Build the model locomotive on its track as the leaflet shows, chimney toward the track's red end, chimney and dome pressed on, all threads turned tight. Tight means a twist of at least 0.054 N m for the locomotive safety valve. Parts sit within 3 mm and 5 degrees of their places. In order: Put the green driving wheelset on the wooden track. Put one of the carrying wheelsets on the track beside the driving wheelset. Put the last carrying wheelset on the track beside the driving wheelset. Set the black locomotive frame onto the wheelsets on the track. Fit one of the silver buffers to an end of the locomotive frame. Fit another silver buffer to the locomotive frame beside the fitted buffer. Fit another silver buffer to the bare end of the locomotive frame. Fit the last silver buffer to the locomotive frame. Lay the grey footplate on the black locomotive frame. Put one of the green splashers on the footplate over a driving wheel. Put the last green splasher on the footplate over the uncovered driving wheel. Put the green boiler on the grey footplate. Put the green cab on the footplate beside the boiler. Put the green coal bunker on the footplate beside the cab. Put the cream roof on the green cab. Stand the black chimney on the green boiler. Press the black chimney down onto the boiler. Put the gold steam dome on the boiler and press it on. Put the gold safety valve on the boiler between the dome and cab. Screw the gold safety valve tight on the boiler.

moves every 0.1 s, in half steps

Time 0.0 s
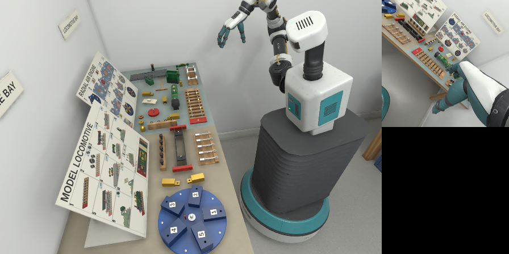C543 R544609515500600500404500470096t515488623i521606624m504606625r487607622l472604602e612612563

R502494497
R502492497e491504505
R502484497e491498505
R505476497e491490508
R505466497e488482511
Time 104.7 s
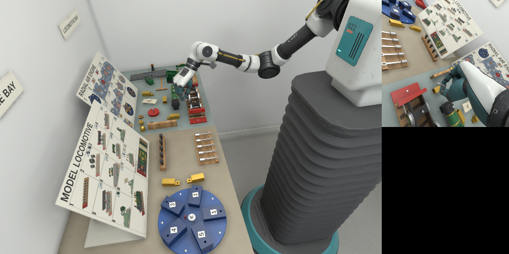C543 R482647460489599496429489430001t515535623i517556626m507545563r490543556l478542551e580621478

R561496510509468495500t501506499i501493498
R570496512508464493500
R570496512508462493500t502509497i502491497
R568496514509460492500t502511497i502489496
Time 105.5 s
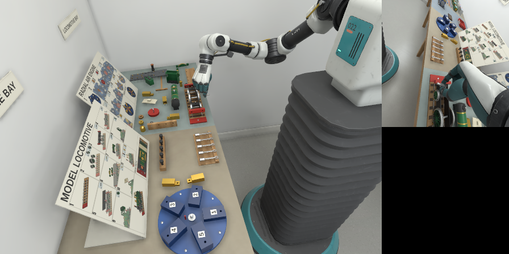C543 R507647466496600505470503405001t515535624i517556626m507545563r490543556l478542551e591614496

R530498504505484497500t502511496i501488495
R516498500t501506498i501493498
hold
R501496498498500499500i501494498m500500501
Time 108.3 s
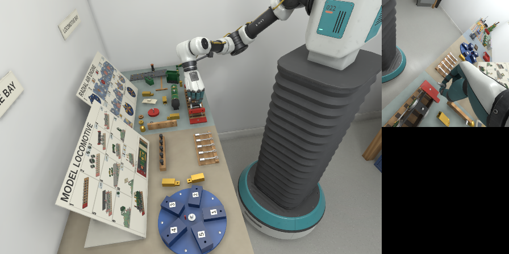C543 R497647452494600504534506406001t515534624i516557626m507545563r490542556l478542551e547612522

B481459564
B481459566
B481459566
B480459565
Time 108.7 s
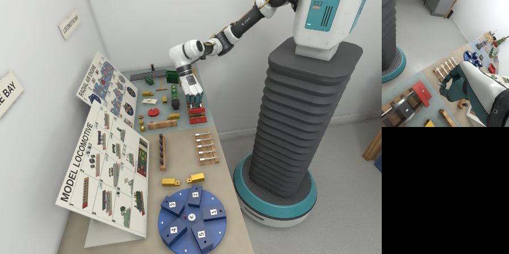C543 R494647445494600503552506414001t515534624i516557626m507545563r490542556l478542551e530612524

B481460563
B482462561
B482463559
B482463558
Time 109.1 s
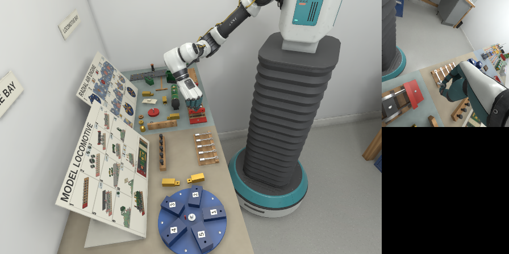C543 R493647438493600501567506426001t515534624i516557626m507545563r490542556l478542551e513612522

B483465555
B484467553
B485469550
B486471546
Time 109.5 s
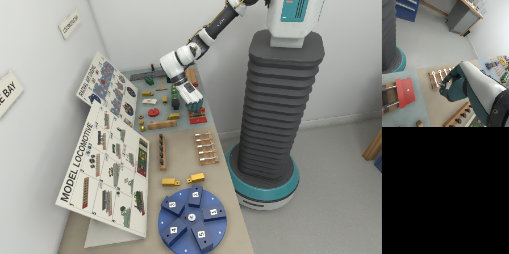C543 R493647432493600500578505437001t515534624i516557626m507545563r490542556l478542551e499612519

B487474542
B488476539
B489479534
B490481530
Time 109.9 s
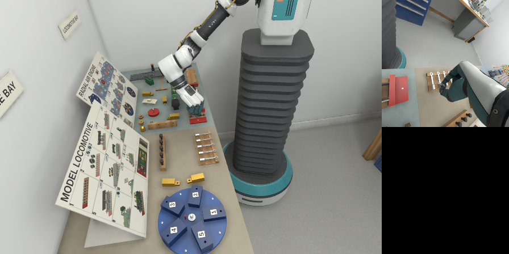C543 R494647428493600500585506447001t515534624i516557626m507545563r490542556l478542551e490612514

B492484526
B493487521
B495490516
B496493512
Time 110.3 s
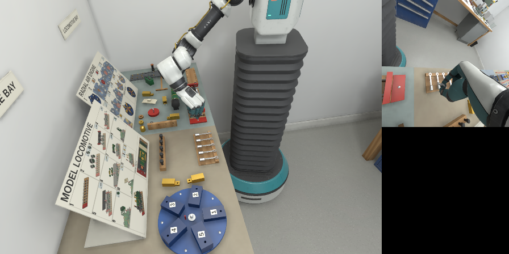C543 R494647426493600499588505453001t515534624i516557626m507545563r490542556l478542551e485612512

B498496507
hold
hold
R507498511500492500500
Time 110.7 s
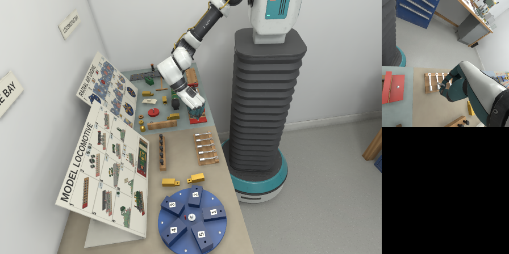C543 R494647425493600499588506454001t515534624i516557626m507545563r490542556l478542551e484612511

R508498525501484498500
R512498540501474496500
R515496545501470496500
R518496545501470496500
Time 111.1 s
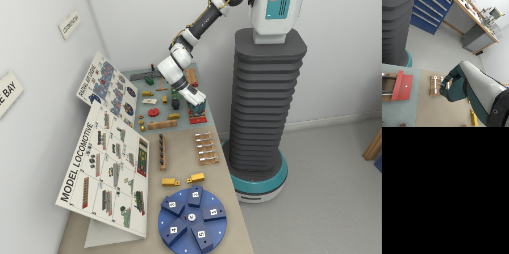C543 R496647432495600499595504468001t515534624i516557626m507545563r490542556l478542551e480609515

R516498538501472498500
R513498531501476498500
R513500528501480498500
R514504534502478497500
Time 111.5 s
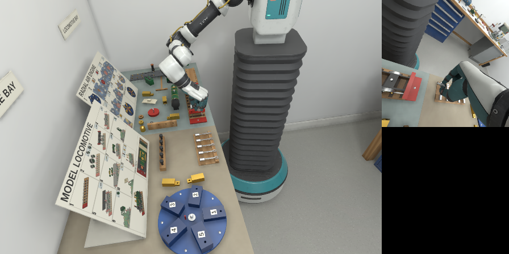C543 R499647439497600498599503485001t515534624i516557626m507545563r490542556l478542551e477606518

R516510538502474497500
R516518538502474497500
R514524534502476497500
R513524526501480498500
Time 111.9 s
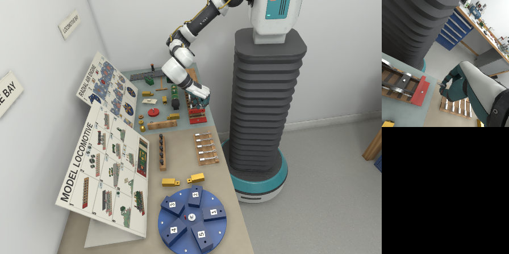C543 R501651446499600499600501502001t515534624i516557626m507545563r490542556l478542551e478606521

R511528519501486498500
R507540513501490498500
R506552512501492498500
R504548508
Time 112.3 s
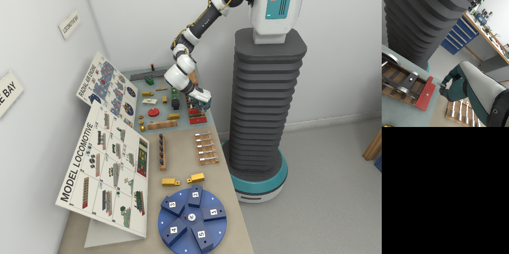C543 R503659450501600500599499511001t515534624i516557626m507545563r490542556l478542551e483612522

R503536502
R503518500
hold
hold
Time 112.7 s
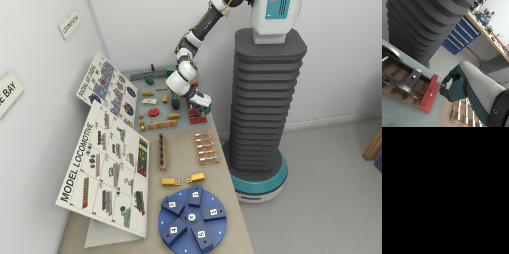C543 R503665450501600500599499512001t515534624i516557626m507545563r490542556l478542551e487616522

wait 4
R501498498
hold
R501498498500498500500
R501498498
hold
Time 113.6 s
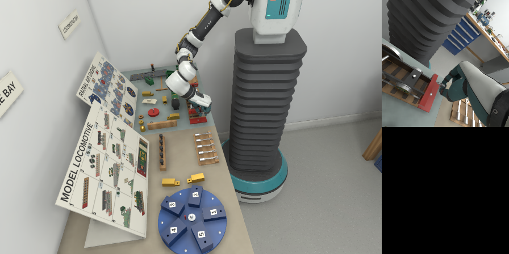C543 R503665450501600500599499512001t515534624i516557626m507545563r490542556l478542551e487616522

hold
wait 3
R503498500502502501500
R505498504502504501500
R505498507502504501500
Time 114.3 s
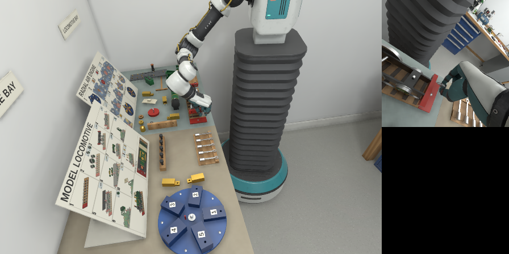C543 R503665450500600501599500511001t515534624i516557626m507545563r490542556l478542551e487616522

R504498508502506501500
R504498508
R504496508503504500500
R501496508
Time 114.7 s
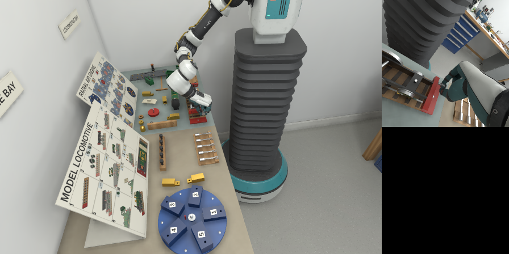C543 R503665452500600502600500508001t515534624i516557626m507545563r490542556l478542551e486615524

R500498510502502501500
R501498511
R503498510
R501498508
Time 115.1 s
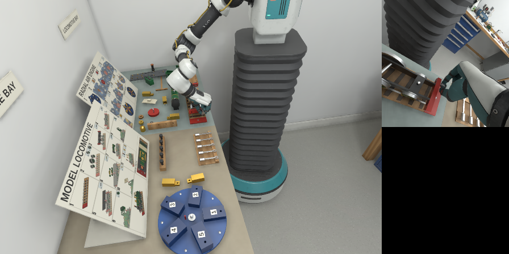C543 R503665454499600502600500507001t515534624i516557626m507545563r490542556l478542551e484613526

R501498508
R502496507
hold
R502498501
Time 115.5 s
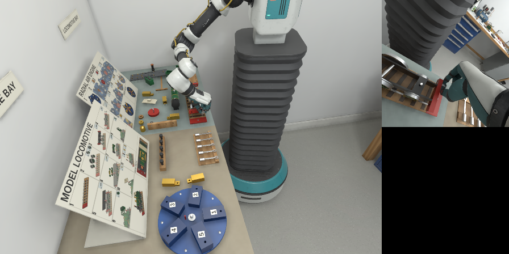C543 R503665455499600502600500507001t515534624i516557626m507545563r490542556l478542551e482611527

hold
hold
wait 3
Rt501503499i501496499
Rt499500500i500499500
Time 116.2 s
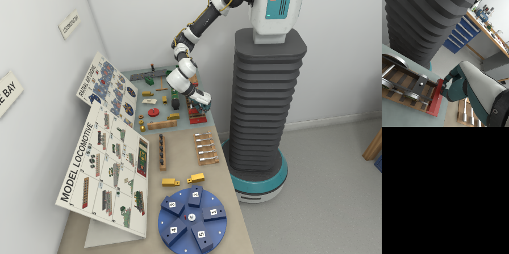C543 R503665456500600502600500507002t515534624i516557626m507545563r490542556l478542551e482611528

Rt500498500i500502500
Rt500496500i499504500
Rt500494500i499508499m500500502r500499502l500499501
Rr500497503l501497503
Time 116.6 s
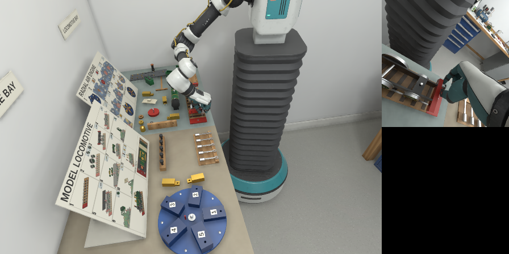C543 R503665456500600502600500507009t515529624i515562625m507545564r490542557l478541551e482611528

Rt500498501m500498505r500498506l501498505
Rm500499504r500499504
Rm499499507r500500503
Rr500500502l500501503
